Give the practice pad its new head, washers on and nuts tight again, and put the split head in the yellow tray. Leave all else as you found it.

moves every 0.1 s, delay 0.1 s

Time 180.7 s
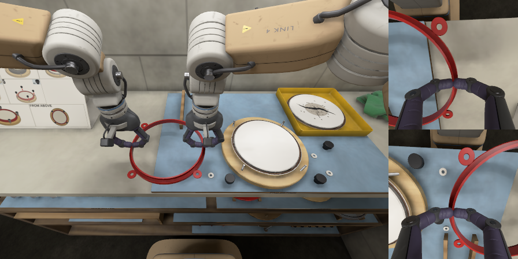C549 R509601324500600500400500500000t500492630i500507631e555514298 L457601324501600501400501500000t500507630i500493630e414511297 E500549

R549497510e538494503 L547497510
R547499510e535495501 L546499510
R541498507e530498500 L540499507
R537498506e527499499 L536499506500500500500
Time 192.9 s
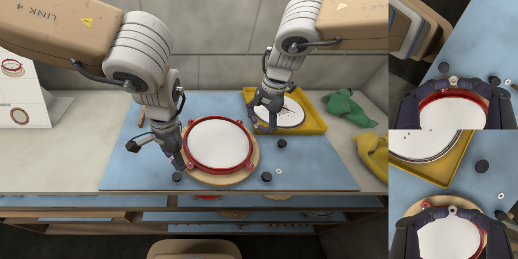C549 R552600343500600499544499410012t500485630i500513631e583510298 L489600310500600500440500580012t500515630i500486630e439505297 E500549

R484499521501482500500e465518507 L520499500500493500500
R486499518501485500500e467518505 L517499500500494500500
R489499513501488500500e473512502 L513499500501496499500
R493499509501492500500e480510501 L509499500501497499500
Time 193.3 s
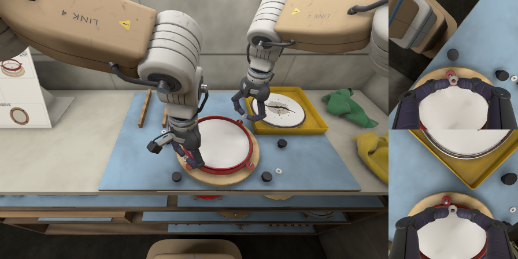C549 R545600352500600499565499424012t500485630i500513631e567516301 L497600311500600499432500573012t500515630i500486630e449507296 E500549

R495499505501495500500 L505499499
R498499501
hold
hold
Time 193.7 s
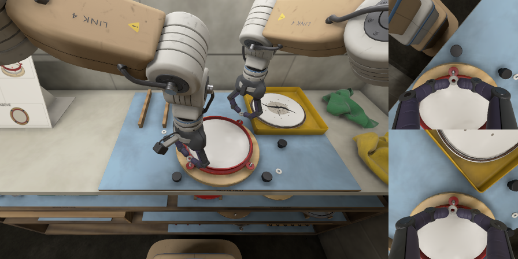C549 R544600355500600500570500429012t500485630i500513631e561518301 L500600311500600500430500572012t500515630i500486630e451508296 E500549

hold
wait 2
R500499496 L500499499500499500500
hold
hold
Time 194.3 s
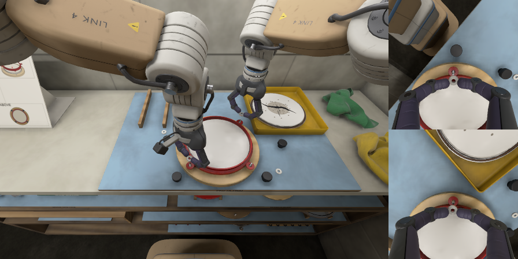C549 R544600354500600500570500429012t500485630i500513631e562518301 L500600311500600500430500571012t500515630i500486630e451508296 E500549

hold
R500504498 L499504499
R501510497 L499510499
R501511498 L499511499
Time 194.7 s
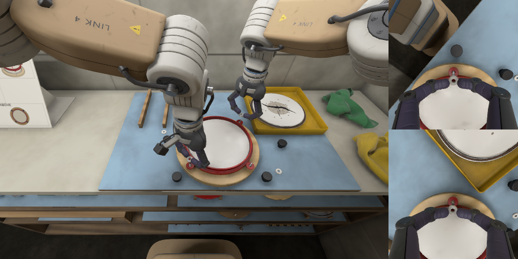C549 R544601355500600500570500429012t500485630i500513631e562518301 L500601311500600500430500571012t500515630i500486630e451508296 E500549

R500508498e498512503 L500508499
R499506497e497510502 L500505499
R500503497e497507501 L499503499
R500503498 L499503498
